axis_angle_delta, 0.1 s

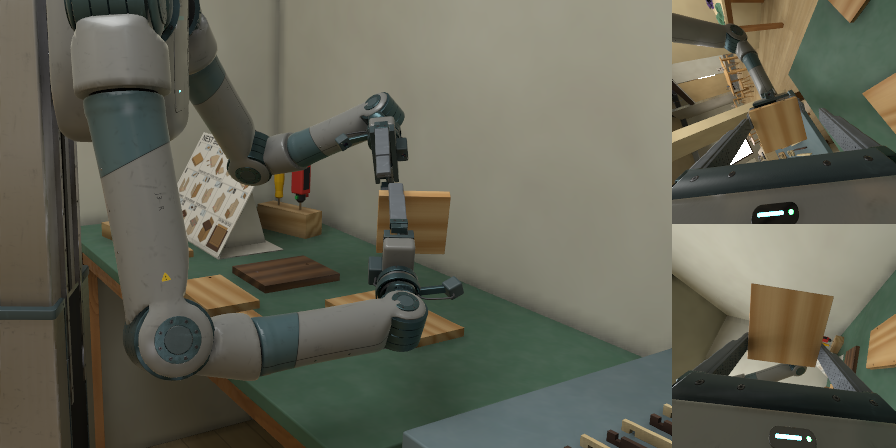R 482 17 268, 8 94 34, 4 34 -94, 119. L 480 97 288, -6 -86 -50, 18 48 -86, 128. Base. Camera 276 -1310 599, 8 97 -25, 100 -7 3

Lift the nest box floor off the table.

right position: 0.9 -2.6 1.7; rotation: -0.23 -0.65 -0.73 12.6; gripper: 10.9
left position: -6.4 5.2 -2.4; rotation: 0.73 -0.56 -0.39 14.8
base: 0.0 0.0 0.0
